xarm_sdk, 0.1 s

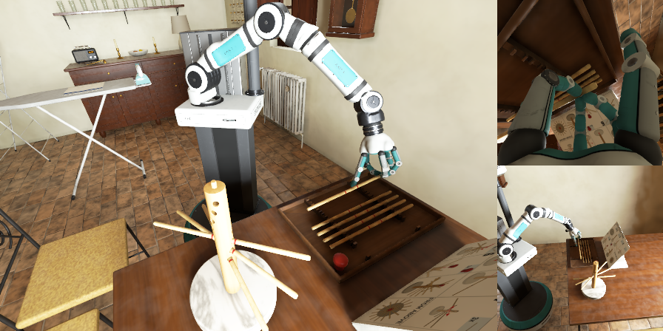R 270 697 84, 34 30 -89, 68 57 45, 6, tips 0 -10 131, 90 -29 145, 6 10 132, -6 10 133, -97 -32 142. Base. Camera 1008 452 589, -80 -24 -55, -24 97 -7
arm.set_servo_cartesian([269.7, 696.9, 83.9, 153.0, -0.3, 130.1])
arm.set_gripper_position(31)
arm.move_thumb(0.0, -9.7, 131.4)
arm.move_index(89.8, -29.2, 145.0)
arm.move_middle(6.1, 9.7, 132.4)
arm.move_ring(-6.2, 9.7, 132.7)
arm.move_little(-97.3, -32.0, 141.7)
base.move(0.0, 0.0, 0.0)

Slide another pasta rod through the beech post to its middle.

arm.set_servo_cartesian([285.8, 700.8, 94.9, 152.8, 0.2, 129.1])
arm.set_gripper_position(0)
arm.move_thumb(0.0, 4.9, 118.9)
arm.move_index(89.5, -29.2, 145.2)
arm.move_middle(-2.5, -3.3, 118.8)
arm.move_ring(2.8, -4.2, 118.8)
arm.move_little(-99.7, -32.8, 139.9)
